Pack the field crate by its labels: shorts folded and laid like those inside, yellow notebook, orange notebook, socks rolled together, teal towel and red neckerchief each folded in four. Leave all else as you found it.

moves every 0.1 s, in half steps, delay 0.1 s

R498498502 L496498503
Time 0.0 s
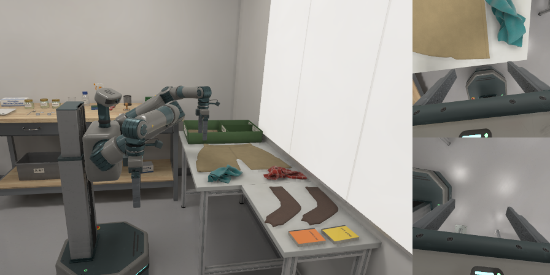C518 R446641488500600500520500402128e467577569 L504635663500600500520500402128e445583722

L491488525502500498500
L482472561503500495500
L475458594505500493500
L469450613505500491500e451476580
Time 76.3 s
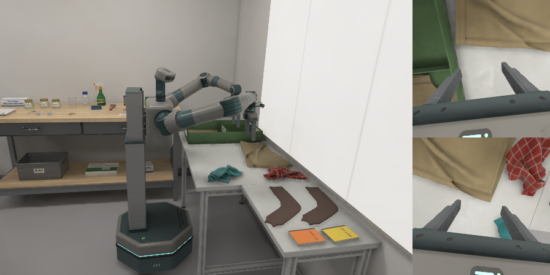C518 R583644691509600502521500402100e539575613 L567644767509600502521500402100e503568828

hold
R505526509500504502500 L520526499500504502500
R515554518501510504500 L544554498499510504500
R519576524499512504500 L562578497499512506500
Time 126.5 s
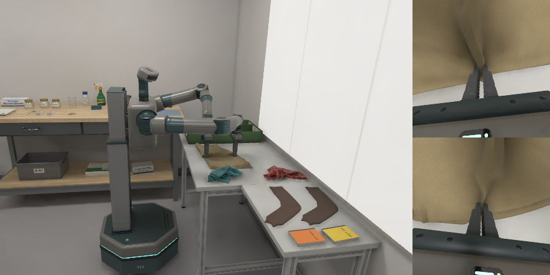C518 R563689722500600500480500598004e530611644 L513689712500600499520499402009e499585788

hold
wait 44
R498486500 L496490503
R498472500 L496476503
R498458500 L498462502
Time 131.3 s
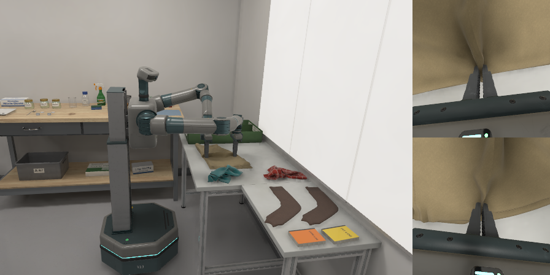C518 R563688722500600501480499598004e530611644 L513688712500600499520499402007e499584788

R496452501 L498454500
R496452501 L498452500
R496452501e499472508 L498450500
R498442500 L498442500
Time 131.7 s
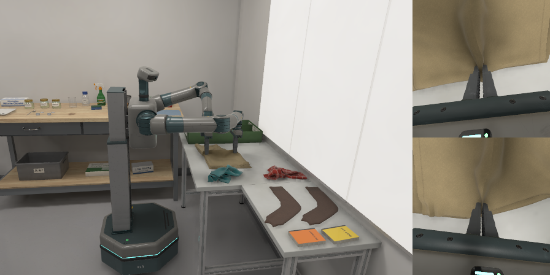C518 R563681722500600501480499598004e530608644 L512681712500600500520499402007e498581789

R496430501 L498430500e484462504
R496422501 L498422500e480456505
R496418501 L498420500
R498418500498500500500 L498418500
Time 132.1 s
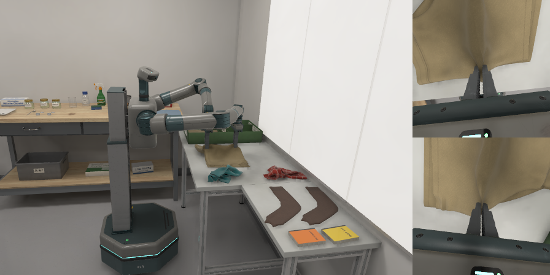C518 R563670722500600501480499598004e529601644 L513670712500600500521500402007e495575790

R498422502 L498422500
R498444502 L498444500
R498468500
L498488500
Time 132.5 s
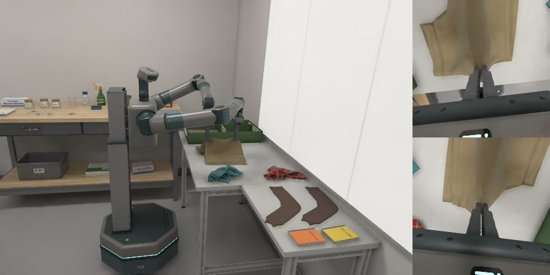C518 R563659722500600500480500598004e528595645 L513659712500600500520499402007e492569792

hold
hold
hold
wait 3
R496518503 L496518503
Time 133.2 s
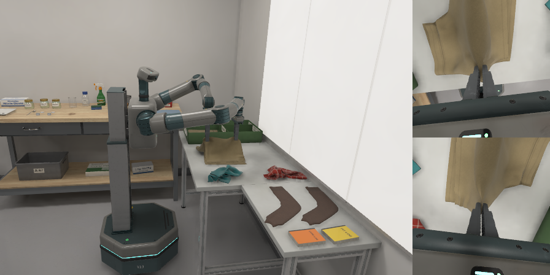C518 R563658722500600500480500598004e528595645 L513658712500600500520500402007e492568792

R497536505e503516504 L496536503
R497552505 L497550505
R499554504 L499554504
R497554505 L497554505
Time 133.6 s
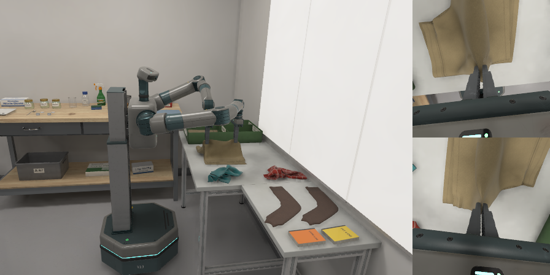C518 R563665723500600500480500598004e529598645 L512665713500600500520500402007e494572792

R497554506 L497556505
R497556506 L496554503e513528494
R497556506 L496556503
R497554505 L496556503
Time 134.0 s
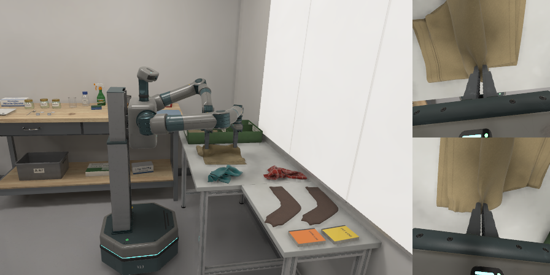C518 R563674724500600500480500598004e529602646 L512674713500600500521500402007e495576791

R497552505500500500540 L497552505500500500540
R497536505500500498540 L497536505500500500540
R498520502500500498537 L496518503500500500536
hold
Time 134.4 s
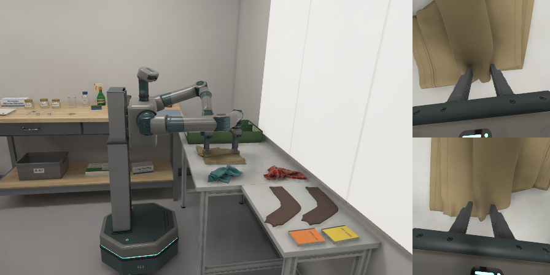C518 R563682724500600500480500598044e530607646 L512682714500600500520500402048e497580790

R498498500
L498500500
R498492500 L500494502
R497462492 L501464508
R497426482e496460486 L502426514
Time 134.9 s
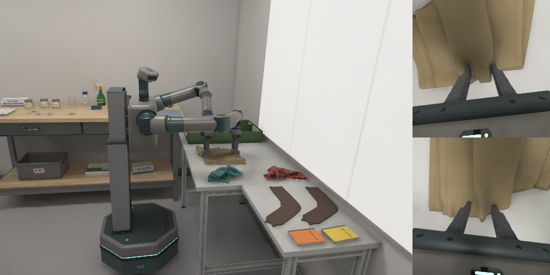C518 R562682724500600500480500598050e530607646 L512682714500600500520500402050e497581790

R497396476e493446481 L503398518
R494392473500502500540e491442479 L503392520500502500540
R492422471500516500540e493460479 L504422528500516500540
R490456471500532502540e492472475 L503456534500530500540
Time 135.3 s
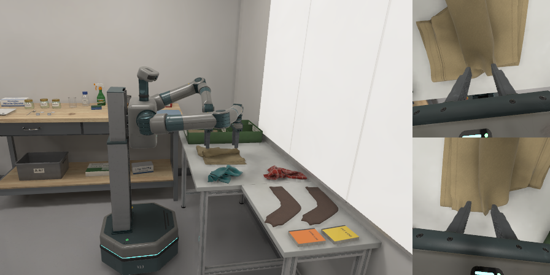C518 R562668721501600500480500598061e529600643 L513669716500600500520500402050e493573794

R488484469500542502538e496490474 L503484538500542500530
R486494470500548502500e496494470 L502494540502548500500
R483496468500548500500 L502496540502550500500
R483494468500550500500 L500496540502550500500
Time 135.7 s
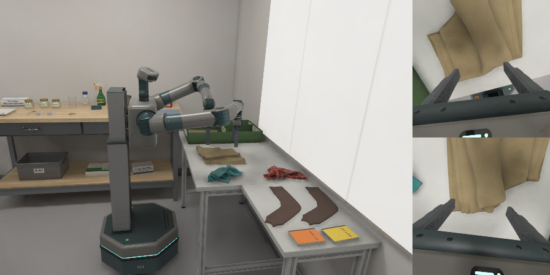C518 R561663716500600500500500600128e528596638 L514663722500600499500499400110e491573801

R481494468500548500500 L502496540500548500500
R484494470500550500500 L502496540500548500500
R484496470500548500500 L502496540500548500500e489516538
R484496470500548500500 L502496540500550500500e489514536
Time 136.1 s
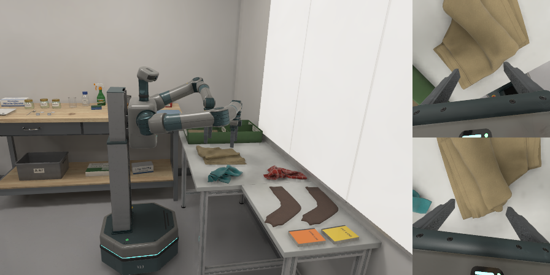C518 R558663711500600500529500596128e527595632 L514663729500600500472500404110e490576808

R483496468500548500500 L502494540500550500500
R483496468500550500500 L502496540500550500500
R484496470500550502500e492492475 L502496540502548500500
R484494470500548502500 L502496540502548500500
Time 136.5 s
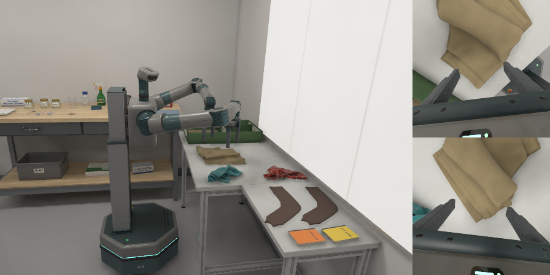C518 R555662705501600500558499582128e525593625 L515662736500600499442500418110e487578816

R484494470500548502500 L502496540500548500500
R483494468500548500500 L500496540500548500500
R484496470498548500500 L502496540500548500500
R486496470498548500500 L502496540500548500500e484514532
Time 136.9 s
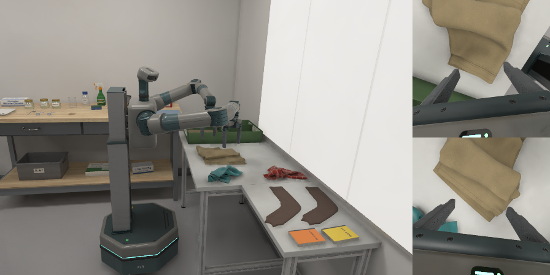C518 R553662700500600501578499562128e523592619 L516662743500600500422500437110e485581822

R484496470500550500500 L502496540500550500500
R483494468500550500500e488490471 L502496542500550500500
R483494468500548500500 L502496540500550498500
R486494470500546500500 L501496538502546498500
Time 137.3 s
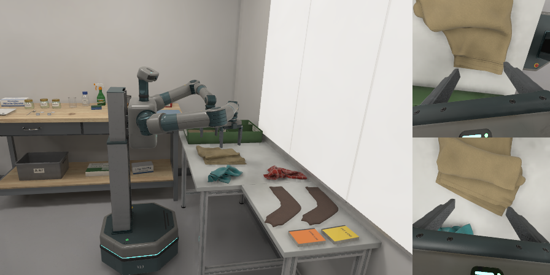C518 R551661696500600500591500541128e522591615 L516661749500600500409499459110e483583826

R489498479500532500500 L500496528502532500500
R492498489500518500500
L499498504500506500500
hold
